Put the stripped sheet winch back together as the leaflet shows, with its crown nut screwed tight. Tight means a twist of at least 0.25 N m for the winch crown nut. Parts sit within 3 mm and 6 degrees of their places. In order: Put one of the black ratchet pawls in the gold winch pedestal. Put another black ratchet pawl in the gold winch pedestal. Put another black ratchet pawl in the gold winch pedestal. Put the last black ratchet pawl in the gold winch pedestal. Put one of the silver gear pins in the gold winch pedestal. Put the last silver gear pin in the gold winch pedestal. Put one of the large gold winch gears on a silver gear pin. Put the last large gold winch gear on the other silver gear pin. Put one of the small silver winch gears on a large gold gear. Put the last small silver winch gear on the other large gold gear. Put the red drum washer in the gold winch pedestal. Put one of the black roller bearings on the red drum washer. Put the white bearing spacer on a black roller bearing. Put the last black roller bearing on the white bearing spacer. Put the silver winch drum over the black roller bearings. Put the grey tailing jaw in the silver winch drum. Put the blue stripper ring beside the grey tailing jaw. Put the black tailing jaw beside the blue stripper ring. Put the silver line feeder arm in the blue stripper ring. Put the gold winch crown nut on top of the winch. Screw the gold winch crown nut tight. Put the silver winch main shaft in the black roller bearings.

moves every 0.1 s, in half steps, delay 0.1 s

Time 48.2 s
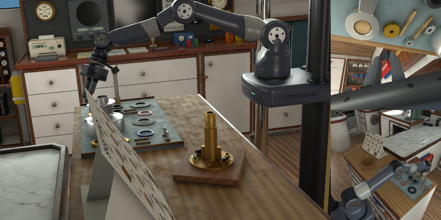C518 R414612641466586463574501433018e515534664

R559488454500484500500
R579484436502464499500
R589486429501444497500
R583488434500432496500
R572490445500428496500
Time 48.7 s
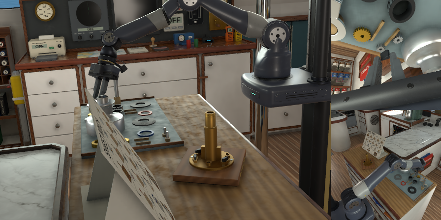C518 R432610626480587455592501460018e521522659

R568490449500426496500
R567490452503426496500
R566490455503426496500
R567492456503426496500
R566494457503426496500
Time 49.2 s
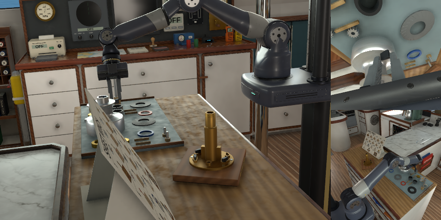C518 R451607612515588455596498528018e520526651

R564492458504428498500
R564494458504428498500
R562492459502428499500
R560492460502426499500
R559494461504428500500
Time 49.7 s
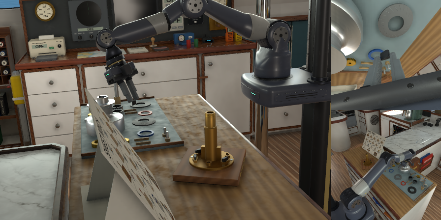C518 R468606600540589478556496583018e522529638

R559494461504428500500
R556494460503428501500
R554494461501428502500
R552494462504428503500
R551494461504426503500
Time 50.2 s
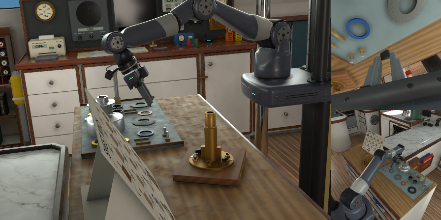C518 R483605589543590511489493599018e529528622

R548494458501428502500
R548494458501428502500
R547496456500428504500
R546498455500428504500
R546496455499428503500
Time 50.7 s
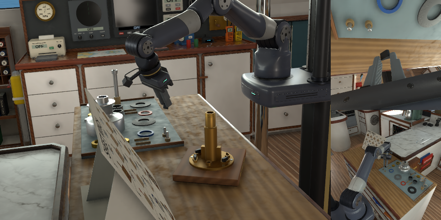C518 R497604575520590538424489564018e543522609

R545496453499428503500
R542498452500428504500
R545498448499426503500
R544500447496430502500
R543500445496428502500
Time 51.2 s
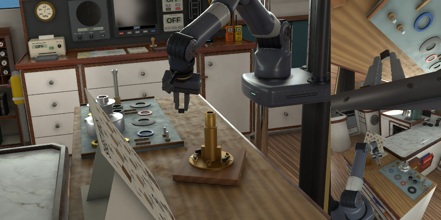C518 R509604561489591540401487500018e558515601

R541500446497428504500
R542502443496428502500
R543504440496430502500
R543506438496428502500
R542506439496428500500
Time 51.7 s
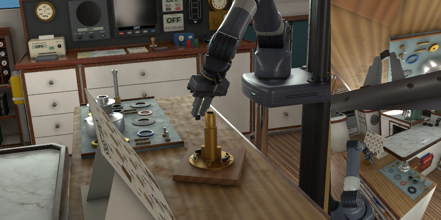C518 R519605546466591524420485443018e571509598

R543510433496428500500
R546516422496430500500
R548526412497438499500
R542536411497450499500
R527544428497470499500
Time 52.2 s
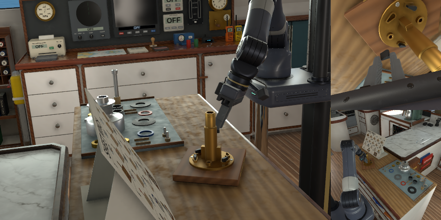C518 R533612522459591495473483405018e578512593

R512544455
R503528480499498498500
R501506497
hold
hold
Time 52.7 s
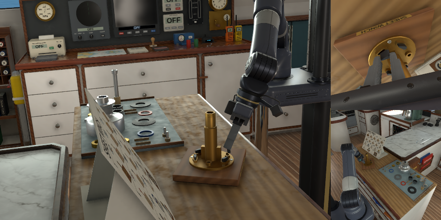C518 R534618515460591492478482404018e578519589

hold
hold
hold
R499498503
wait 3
R498502505
R497506506501502502500
R497508504
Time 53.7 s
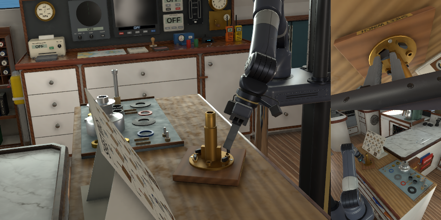C518 R533619516459591493477483404018e578519589

R499508503
R500504504
R502500508
R500498509
R499500507
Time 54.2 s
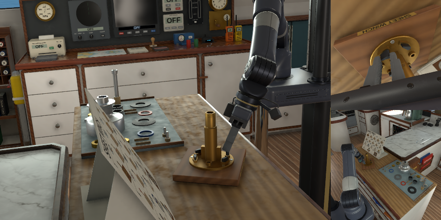C518 R533620517459591493477483404018e578520589

R500500504510500501500
R501502502523500504500
R502504499526500506495
R502506499522500506500
R501508502513500502497
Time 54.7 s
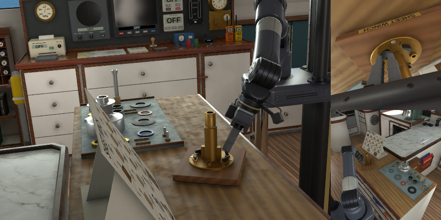C518 R534620516456589509477498403006e579528584

hold
R499500503498500501497
hold
hold
hold
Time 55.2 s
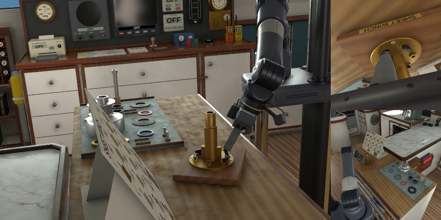C518 R534620516455589508478498403000e580528584

hold
R497498504496500497500
R497492504489500497500
R496492502478500494500
R498496501473500492500
R499496503481500494500
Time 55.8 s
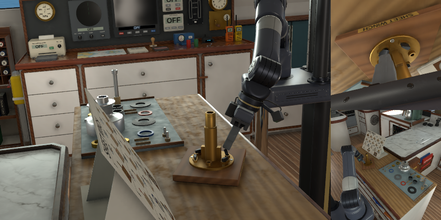C518 R533619516459591496477485404000e578521588

hold
hold
hold
R501498502500500500512
R501496502500500500524
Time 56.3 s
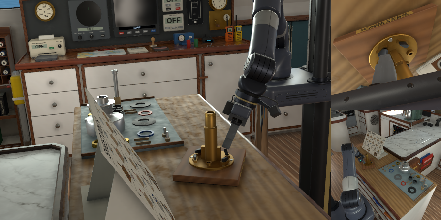C518 R533619516460591493477483404000e578519589

hold
R501494502500500500528
hold
R501496502
R499496503
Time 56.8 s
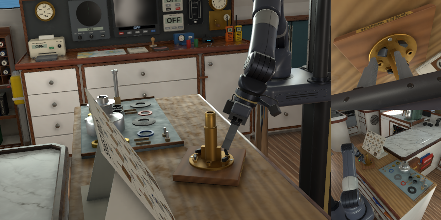C518 R533618516460591493477483404035e578519589

hold
hold
hold
R503500505493500495500
R504500507484498491497
R504498507483496489500
